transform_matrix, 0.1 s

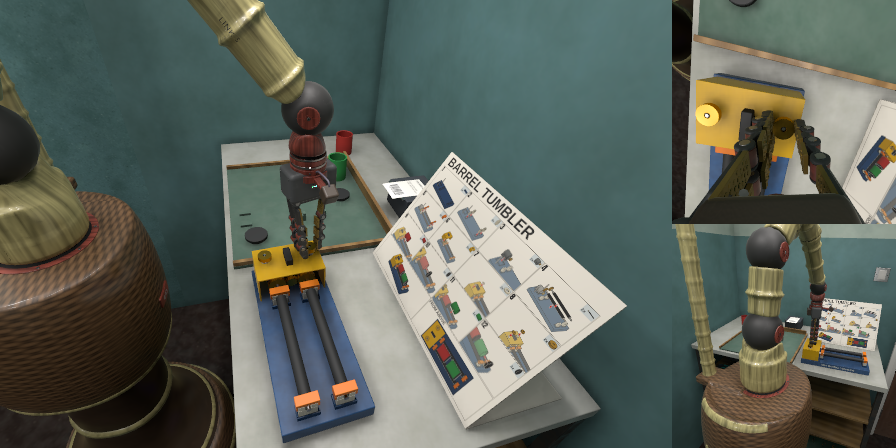R 527 -44 119, 1 -1 -100, 94 35 0, 25. Base. Camera 461 -590 604, 17 77 -62, 98 -18 4
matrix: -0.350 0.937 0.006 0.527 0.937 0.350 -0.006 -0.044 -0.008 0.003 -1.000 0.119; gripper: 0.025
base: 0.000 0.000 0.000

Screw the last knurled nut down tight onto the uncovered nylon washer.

matrix: 0.105 0.994 0.008 0.527 0.994 -0.105 -0.004 -0.044 -0.003 0.009 -1.000 0.118; gripper: 0.015
